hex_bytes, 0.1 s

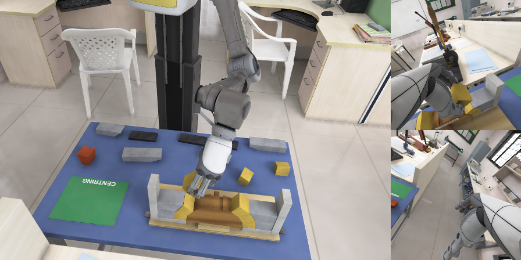R -647 304 985, 0 100 0, -39 0 -92, 104, tips 9 -10 133, 25 112 135, 7 113 135, -11 113 131. L 25 611 481, -30 95 5, 12 -2 99, 42, tips 14 -21 134, 26 -79 136, 7 -80 135, -11 -47 60. Base. Camera 799, 3 66 75, 100 -4 0

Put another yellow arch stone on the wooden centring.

8008008008008008000008008008008008008008008008008008008007B17F18AC8038277FDBBA7FA80080C800800800800800800800800800800800800
